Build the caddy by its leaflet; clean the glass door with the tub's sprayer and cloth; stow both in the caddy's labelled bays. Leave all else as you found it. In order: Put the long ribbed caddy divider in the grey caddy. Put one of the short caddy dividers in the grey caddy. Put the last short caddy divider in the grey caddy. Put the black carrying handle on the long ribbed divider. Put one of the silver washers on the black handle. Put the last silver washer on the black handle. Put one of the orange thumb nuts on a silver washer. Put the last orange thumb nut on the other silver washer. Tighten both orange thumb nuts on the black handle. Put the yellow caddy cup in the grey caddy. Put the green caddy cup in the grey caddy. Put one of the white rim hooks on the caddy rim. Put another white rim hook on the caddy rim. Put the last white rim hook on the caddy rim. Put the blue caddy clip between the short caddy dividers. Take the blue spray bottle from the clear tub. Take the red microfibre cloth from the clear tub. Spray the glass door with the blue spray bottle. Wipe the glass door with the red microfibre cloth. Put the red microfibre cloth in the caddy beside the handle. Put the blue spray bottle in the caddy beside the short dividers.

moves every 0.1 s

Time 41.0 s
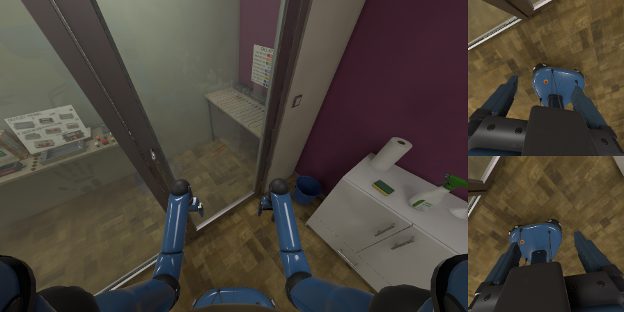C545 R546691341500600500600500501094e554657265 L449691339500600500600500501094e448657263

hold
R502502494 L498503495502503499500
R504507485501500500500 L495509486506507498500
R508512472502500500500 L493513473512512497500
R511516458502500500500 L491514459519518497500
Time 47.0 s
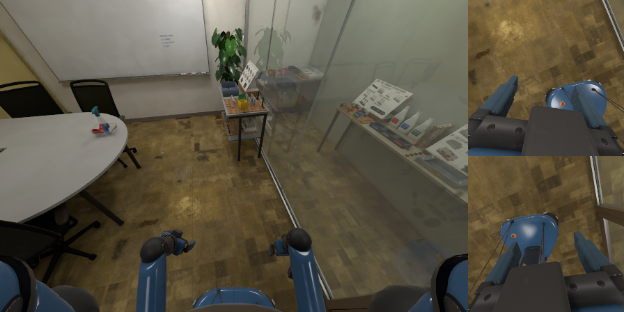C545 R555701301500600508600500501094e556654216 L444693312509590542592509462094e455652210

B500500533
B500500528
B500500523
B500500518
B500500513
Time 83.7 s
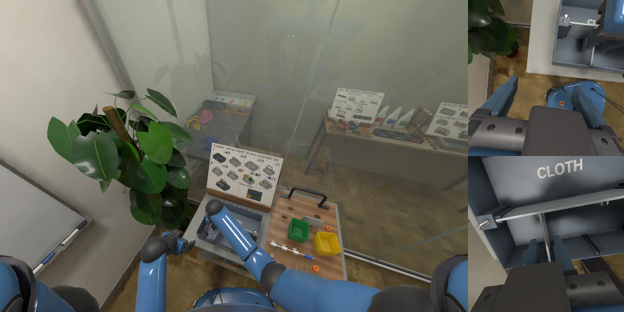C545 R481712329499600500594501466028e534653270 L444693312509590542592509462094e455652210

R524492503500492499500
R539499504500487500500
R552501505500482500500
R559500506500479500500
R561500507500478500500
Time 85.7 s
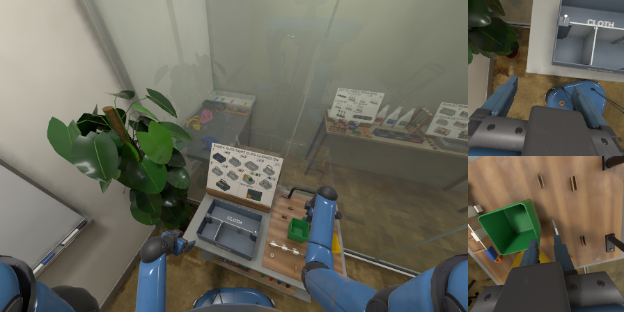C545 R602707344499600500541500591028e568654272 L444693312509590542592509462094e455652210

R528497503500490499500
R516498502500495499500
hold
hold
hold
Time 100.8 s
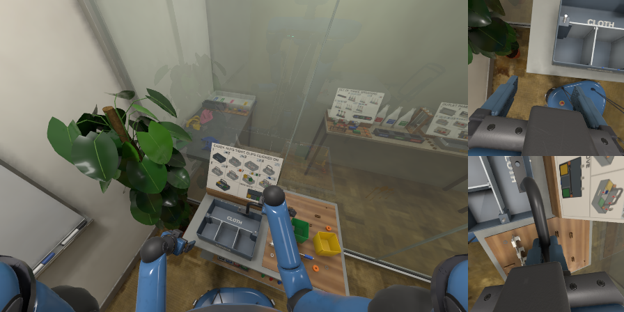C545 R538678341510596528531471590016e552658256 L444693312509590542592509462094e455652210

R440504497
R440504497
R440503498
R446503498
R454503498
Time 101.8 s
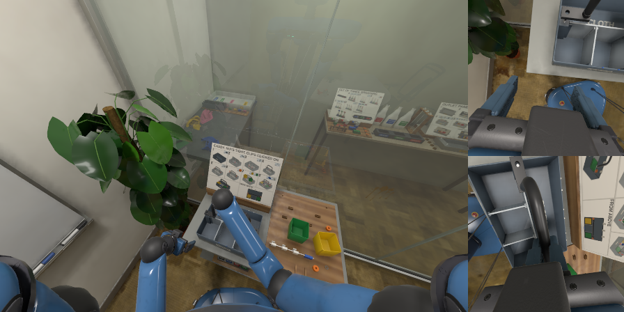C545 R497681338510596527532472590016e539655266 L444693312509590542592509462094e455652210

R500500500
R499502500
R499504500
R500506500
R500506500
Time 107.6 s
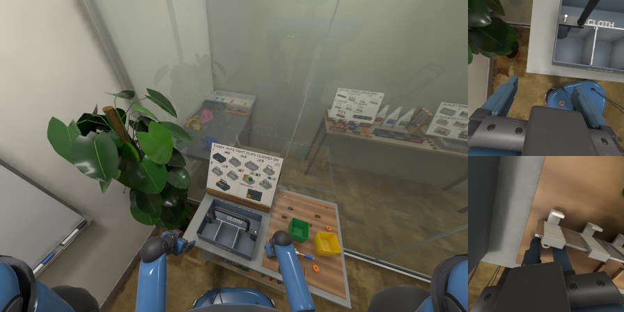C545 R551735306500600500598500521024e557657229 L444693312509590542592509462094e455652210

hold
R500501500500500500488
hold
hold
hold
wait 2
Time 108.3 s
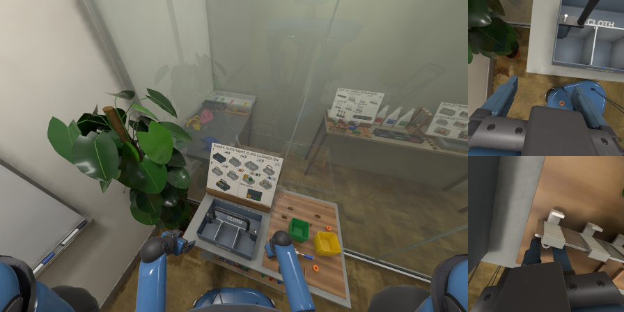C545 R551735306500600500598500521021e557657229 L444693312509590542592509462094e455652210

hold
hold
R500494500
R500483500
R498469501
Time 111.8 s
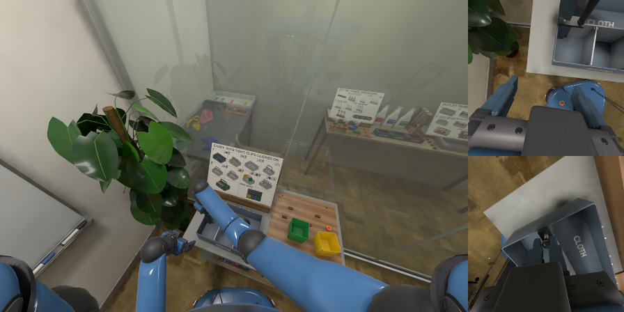C545 R464706349500600500561500579015e517637290 L444693312509590542592509462094e455652210

R500507501
R500506501
R500504501
R500502500
R500503500
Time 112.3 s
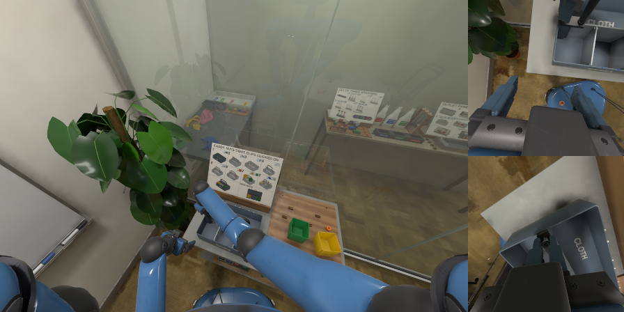C545 R464709350500600500561500579015e516636290 L444693312509590542592509462094e455652210

R500505500
R500505500
R500505500
R500506500
R500505500
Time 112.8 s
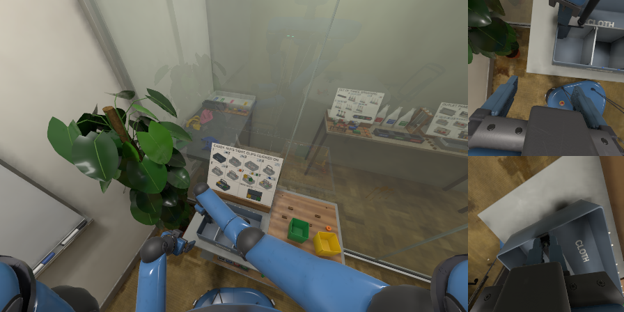C545 R464712350500600500561500579015e516636291 L444693312509590542592509462094e455652210

hold
hold
R500500500500500500510
hold
hold
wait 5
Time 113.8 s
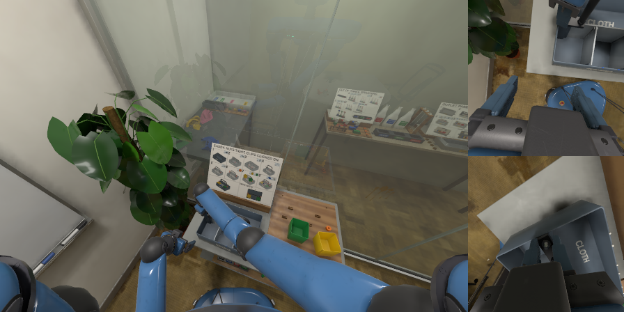C545 R464712350500600500561500579025e516636291 L444693312509590542592509462094e455652210

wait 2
R500498499
R500488499
R500475500
R500458500
R501446500
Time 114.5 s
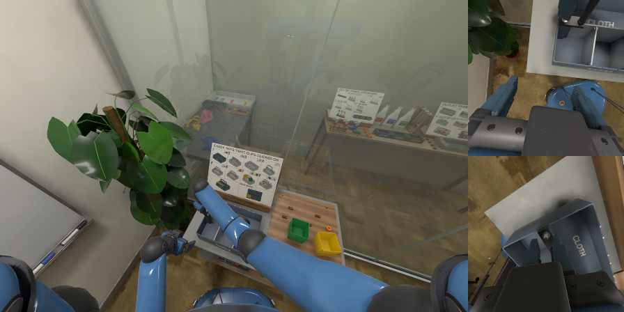C545 R464701350500600501561500579025e517637289 L444693312509590542592509462094e455652210

R504447501
R509456502499501500500
R522470506500504500500
R538484510501506500500
R551495511501508501500
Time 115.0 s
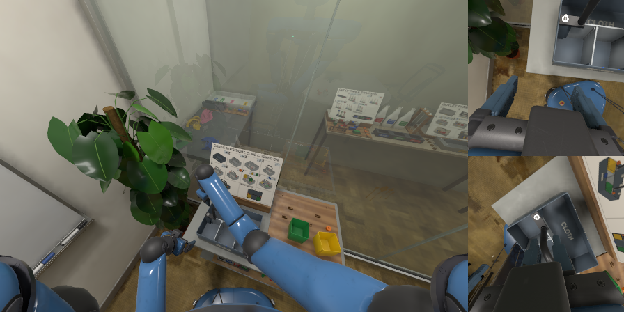C545 R474681352499600502565499576025e522640289 L444693312509590542592508462094e456652210

R559501509501510501500
R562506500501511500500
R560510491500511500500
R557515481500511500500
R554518474500511499500
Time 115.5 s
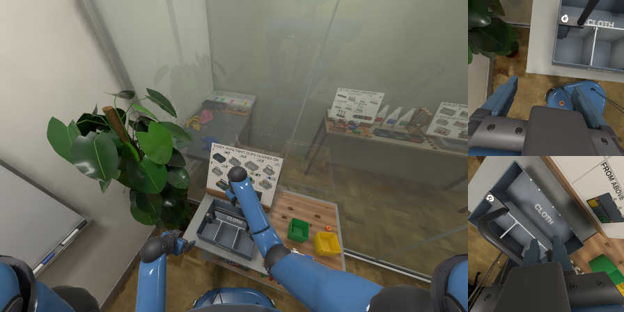C545 R506685350498600503579500562025e540651279 L444693312509590542592508462094e455652210

R553519471499511499500
R553519471499511500500
R553519471499511500500
R553519471499512499500
R553519471500512499500
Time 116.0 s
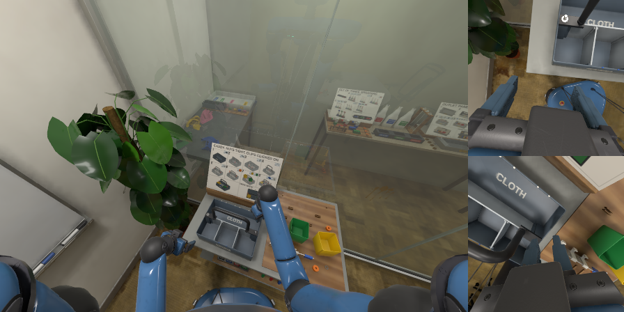C545 R536695335498600502590501543025e553658258 L444693312509590542592508462094e455652210

R552519471500511499500
R552519471499511499500
R553519472499511499500
R554519472500511499500
R553519471500511499500
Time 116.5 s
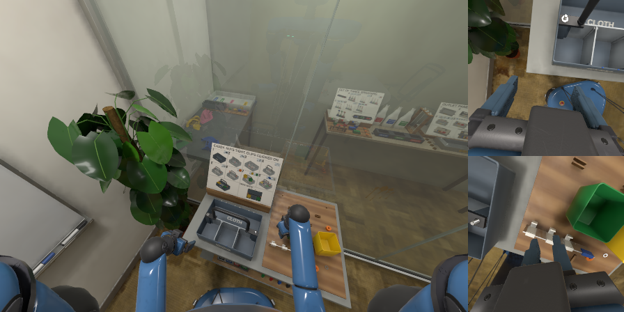C545 R565706319499600502597501523025e555659240 L444693312509590542592508462094e455652210

R553519471499512499500
R554520471499512499500
R554520472499511499500
R553519472499511499500
R553519472499511499500
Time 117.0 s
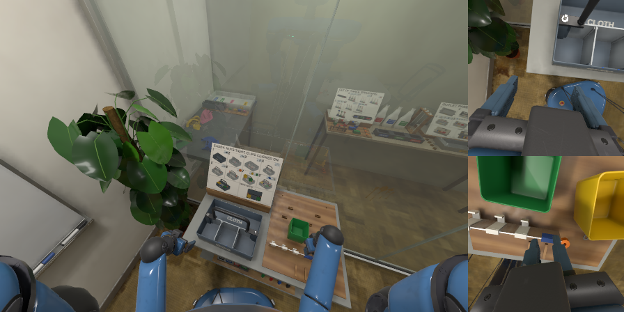C545 R594716303499600501600501502025e550658237 L444693312509590542592508462094e455652210

R552518473499511498500
R545516477499509498500
R536515481499507499500
R523515488499504499500
R511515495500502499500
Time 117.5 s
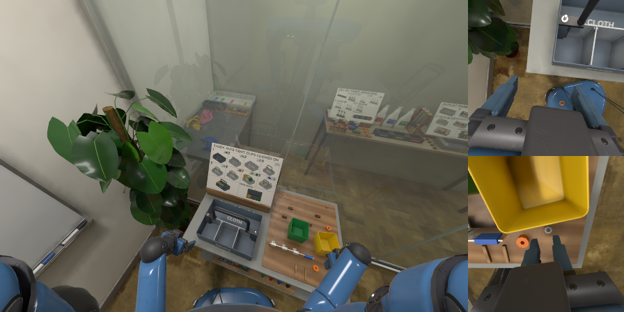C545 R615725292499600500599501486025e552659243 L444693312509590542592509462094e455652210

R504509499
hold
hold
R500500501
hold
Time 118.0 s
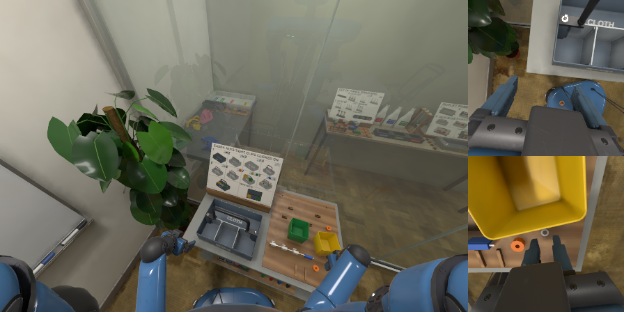C545 R616728292500600500599500486025e553659243 L444693312509590542592509462094e455652210

R500505500
R500513501
R500517501
R500516501
R499511500
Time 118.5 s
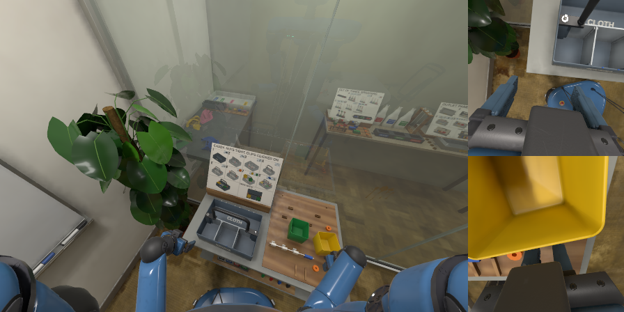C545 R616734292500600500599500486025e554659244 L444693312509590542592509462094e455652210

R499505500
hold
hold
R500501500500500500488
hold
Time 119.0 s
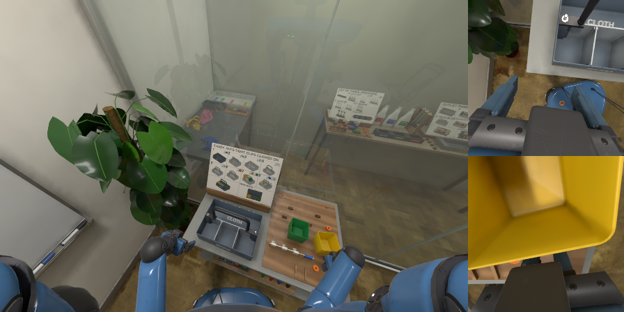C545 R616735292500600500599500486025e554659244 L444693312509590542592509462094e455652210

hold
hold
hold
hold
R500496500
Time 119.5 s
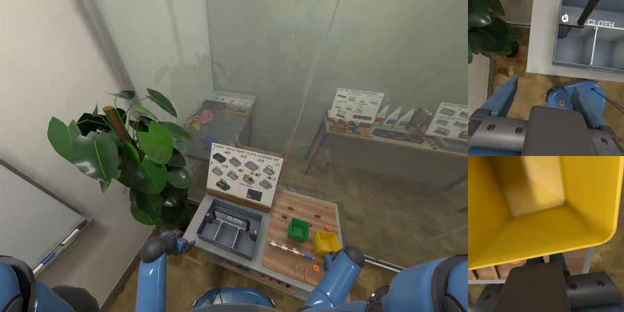C545 R616735292500600500599500486015e554659244 L444693312509590542592509462094e455652210

R500488500
R497481501499502501500
R491479503498506501500
R481476506497512502500
R470471510495520504500
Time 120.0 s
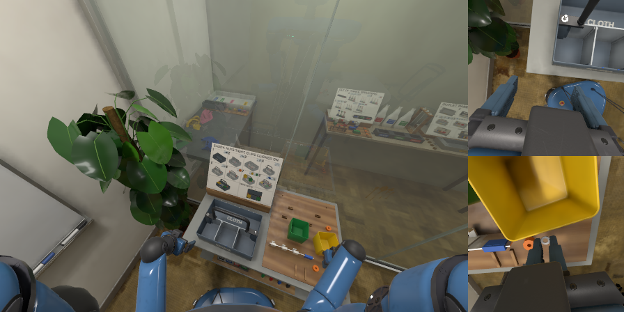C545 R610724294497600497596502472015e552659243 L444693312509590542592509462094e455652210

R461471515495526504500
R455475518496530503500
R452481519498532501500
R451486520499533500500
R451490520500533500500
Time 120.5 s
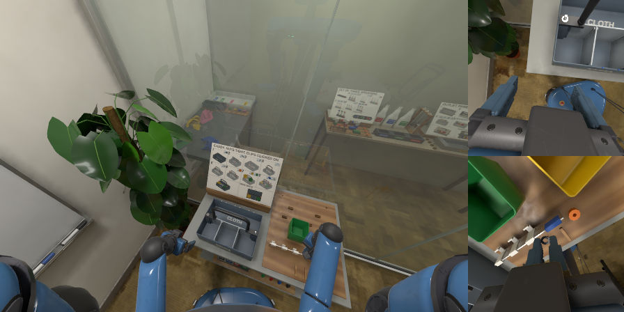C545 R585713304493600495565501424015e551658237 L444693312509590542592509462094e455652210

R452490520500533499500
R452490520500533499500
R452490520500533500500
R452490520500533500500
R452490521500533499500
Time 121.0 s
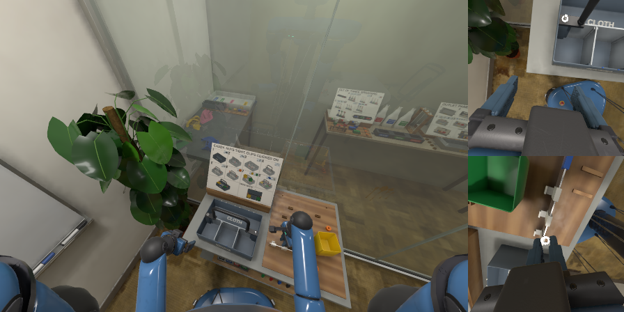C545 R558707314494600498508499400015e554658236 L444693312509590542592509462094e455652210

R452490521500533499500
R452490521500533499500
R453490520500532499500
R456491518500530500500
R464493515500525500500
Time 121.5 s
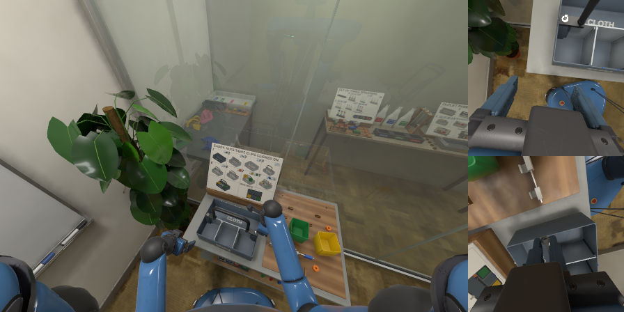C545 R534702324497600501452499413015e556659247 L444693312509590542592509462094e455652210

R474498511500518500500
R484504507500511500500
R493510503500505501500
R498510501
hold
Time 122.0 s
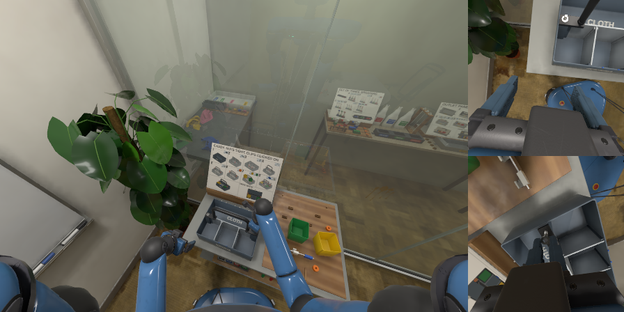C545 R528705327497600501440499420015e554659251 L444693312509590542592509462094e455652210

hold
hold
R500503500
R499506500
R499507500
R498506500
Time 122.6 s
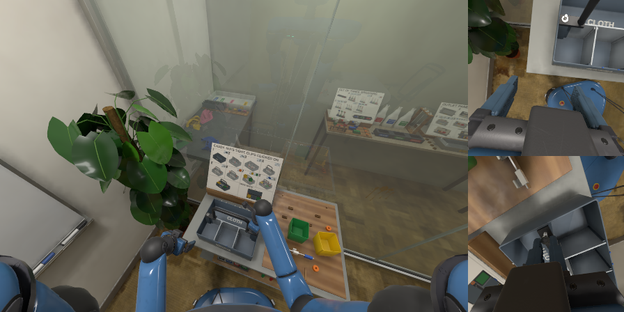C545 R528707327497600501440499420015e554659251 L444693312509590542592509462094e455652210

R499504500
R500503500
R500503500
R500504500
R500506500
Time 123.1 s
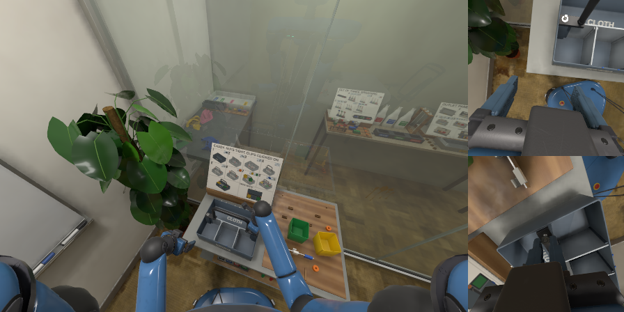C545 R527710327497600501440499420015e554659251 L444693312509590542592509462094e455652210

R500506500
R500505500
R500504500
R500502500
hold
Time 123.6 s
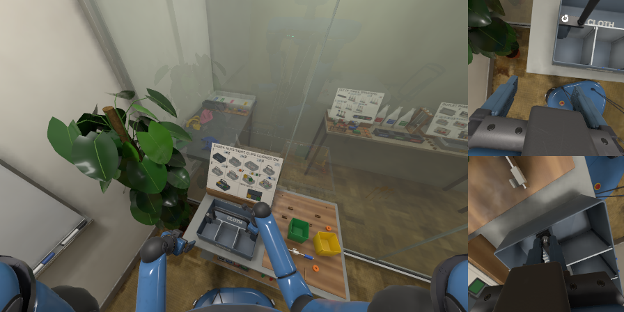C545 R527712327497600501440499420015e554659251 L444693312509590542592509462094e455652210

R500500500
hold
R500500500500500500521
hold
hold
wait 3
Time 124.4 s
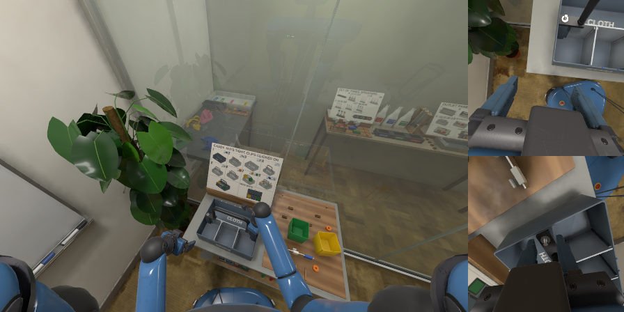C545 R527712327497600501440499420036e554659251 L444693312509590542592509462094e455652210

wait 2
R500498500
R500490500
R500482500
R502482499500497499500
R506486498500492499500
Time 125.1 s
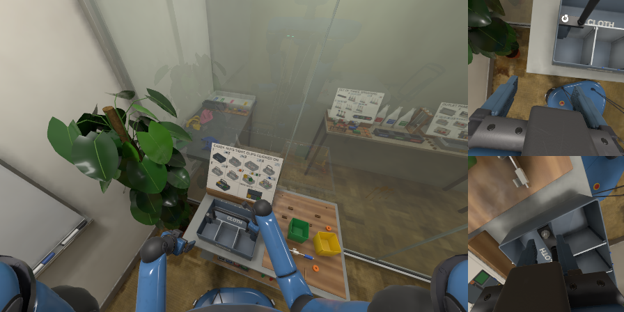C545 R528706327497600501441499419036e554659251 L444693312509590542592509462094e455652210

R514492495500482500500
R521498493500474500500
R525500493501469499500
R526501492501467499500
R526501492501467499500
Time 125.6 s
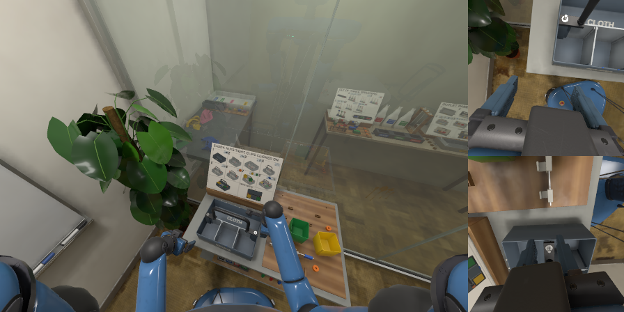C545 R539705324497600501486501401036e556659246 L444693312509590542592509462094e455652210

R526501492500467499500
R526500493500466499500
R526500492501466499500
R526501492501466499500
R526501492500466499500
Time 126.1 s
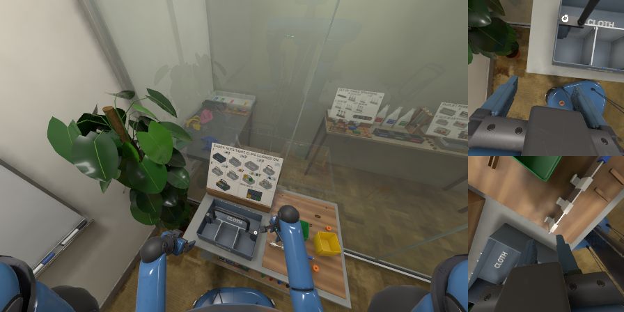C545 R553705319498600501548502412036e556659240 L444693312509590542592509462094e455652210

R526501492500466499500
R526501493501466499500
R526502493500467499500
R526502492500467499500
R526502492500466499500
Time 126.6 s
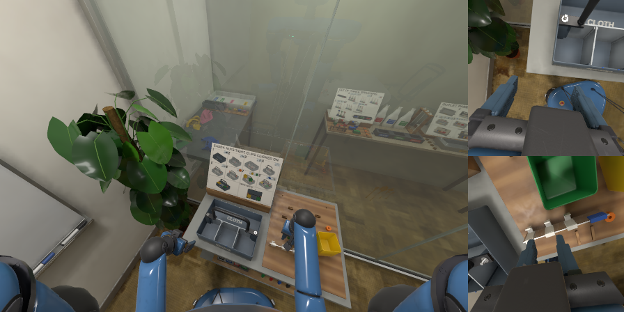C545 R568706315498600500591502458036e554658237 L444693312509590542592509462094e455652210

R526502492500466499500
R526502492500466499500
R526502492500467499500
R524502493500469499500
R521502494500473499500
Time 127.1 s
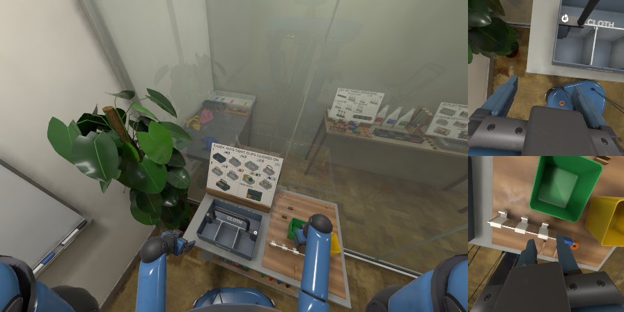C545 R582707311499600500598501520036e553658238 L444693312509590542592509462094e455652210

R515501496500481499500
R509500497500488499500
R504500499500494499500
hold
hold
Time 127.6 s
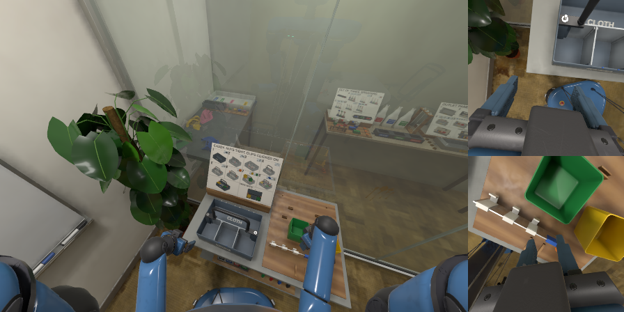C545 R587708310500600500592500540036e552658238 L444693312509590542592509462094e455652210

B500500499
B500500489
B500500472
B500500457
B500500449
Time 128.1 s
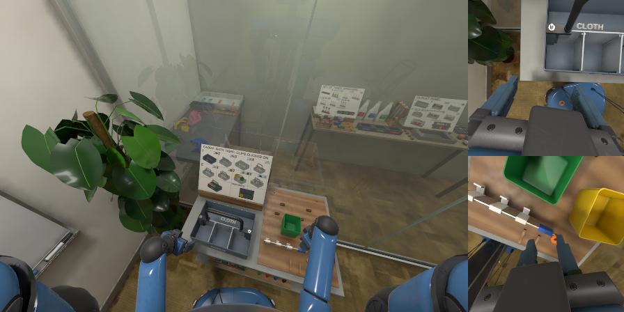C545 R587708310500600500592500539036e552658239 L444693312509590542592508462094e456652209

B500500449
B500500459
B500500476
hold
hold
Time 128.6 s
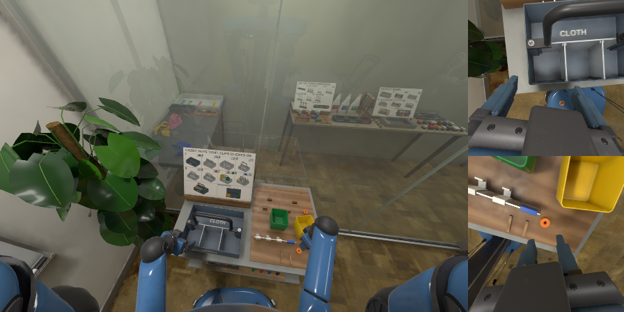C545 R586708310500600500592500539036e552658238 L444693312509590542592509462094e455652210

hold
hold
hold
R500512500
R500525500
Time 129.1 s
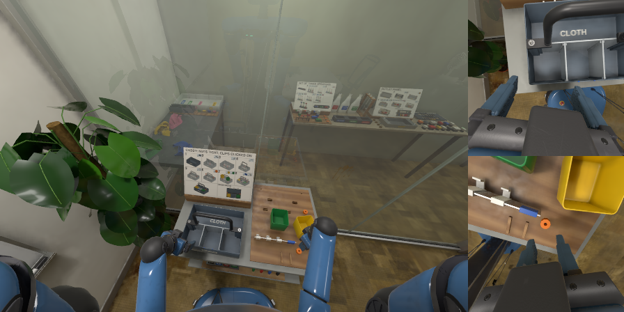C545 R586711310500600500592500539036e552658238 L444693312509590542592509462094e455652210

R499536500
R499543501
R500539501
R500529500
R500521500
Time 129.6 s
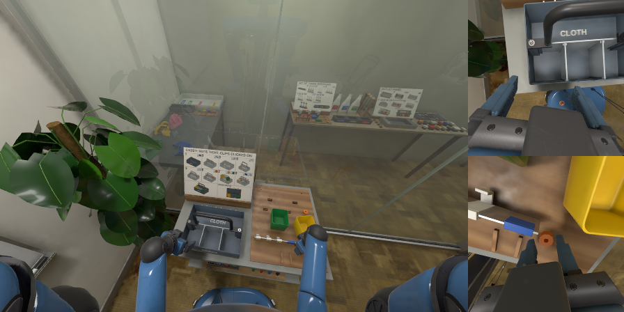C545 R586731310500600500592500539036e553658239 L444693312509590542592509462094e455652210

R500515500
R500508500
hold
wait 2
R500500500500500500464
hold
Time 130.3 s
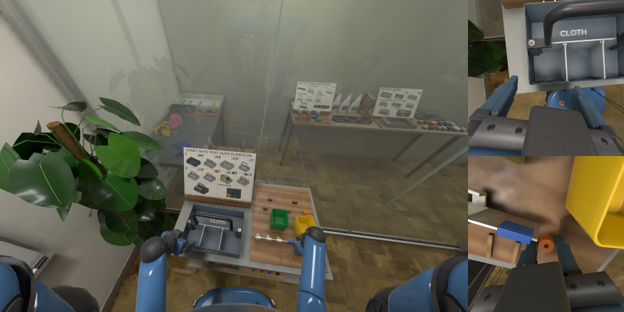C545 R586734310500600500592500539036e553658239 L444693312509590542592509462094e455652210

hold
hold
hold
hold
R500493500
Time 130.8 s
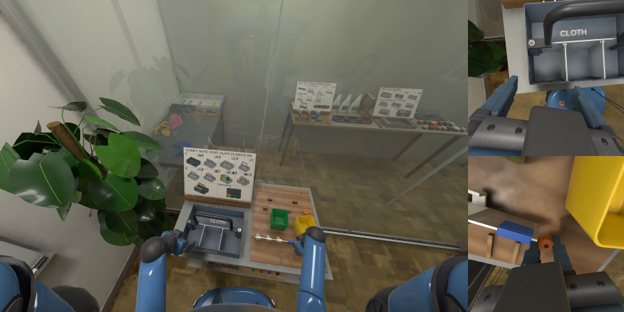C545 R586734310500600500592500539025e553658239 L444693312509590542592509462094e455652210

R500482500
R500471500
R500461500
R500457499
R500457500
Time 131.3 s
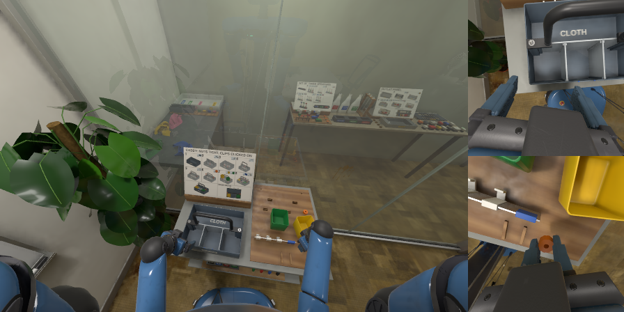C545 R586715310500600500592500539025e552658238 L444693312509590542592509462094e455652210

R500464500
R500474500
R500485500
R500493500
hold
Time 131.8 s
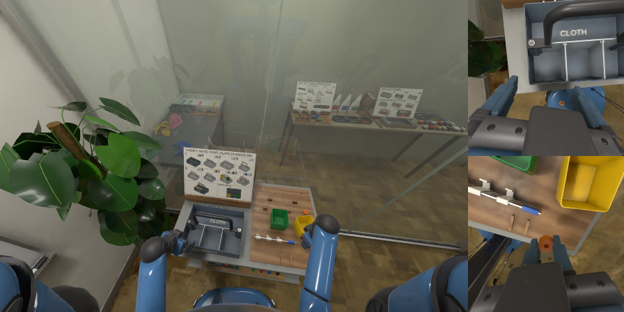C545 R586704310500600500592500539025e553658239 L444693312509590542592509462094e455652210

hold
hold
B500500505
B500500519
B500500536
B500500548
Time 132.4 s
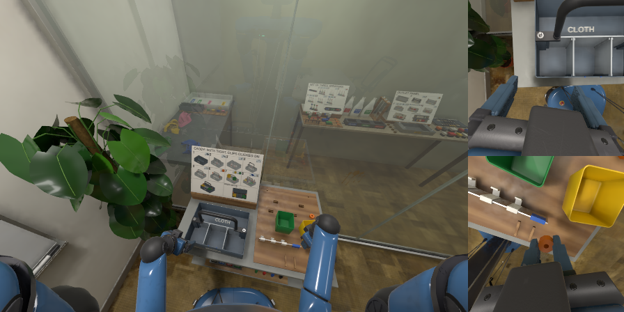C545 R586705310500600500592500539025e553658238 L444693312509590542592509462094e455652211

B500500552
B500500548
B500500534
B500500515
hold
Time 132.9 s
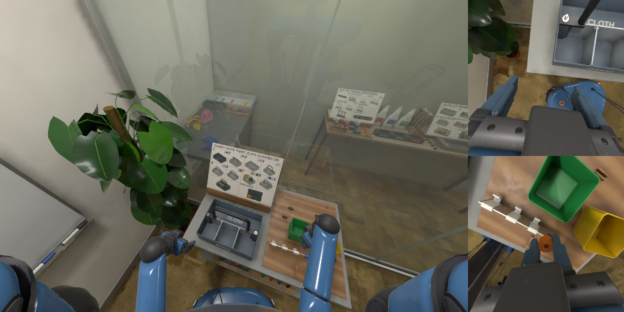C545 R586704310500600500592500539025e553658239 L444693312509590542592508462094e456652210

hold
hold
hold
hold
R495494503
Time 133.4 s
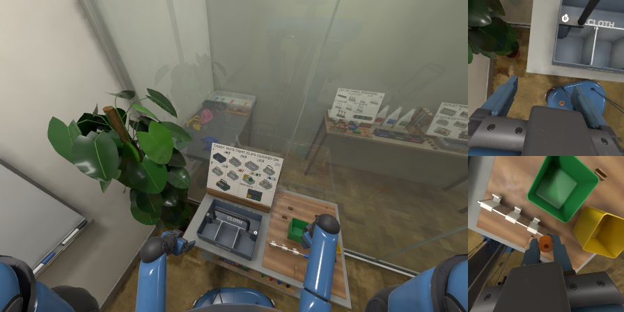C545 R586704310500600500592500539025e553658239 L444693312509590542592509462094e455652210

R489489506500499500500
R479492514500497500500
R468497521500495500500
R458500527500494501500
R451500530500494501500
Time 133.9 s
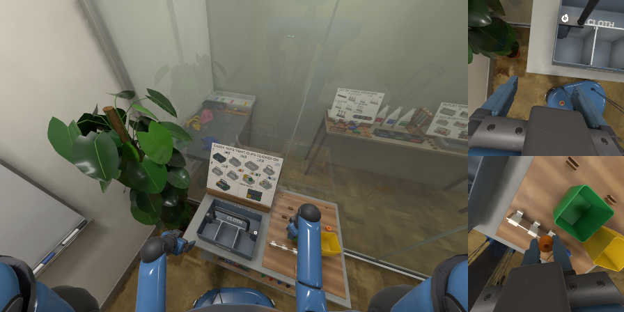C545 R569702321501600500589500546025e555659243 L444693312509590542592509462094e455652210

R449500532500493501500
R449500532501493501500
R449500532501493501500
R449500532500493501500
R449500532500494501500
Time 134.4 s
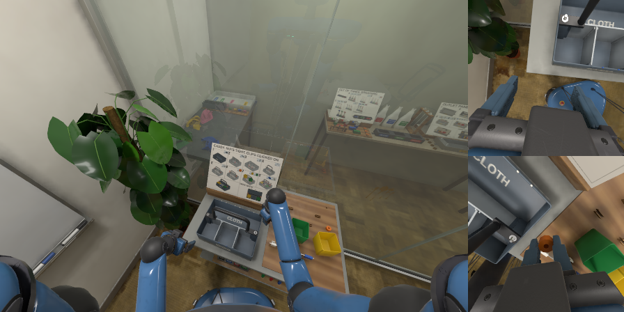C545 R541702338501600500582500558025e554658259 L444693312509590542592509462094e455652210

R449500532500494501500
R449500533500493501500
R449500533501493500500
R449500532501493500500
R449499532501493501500
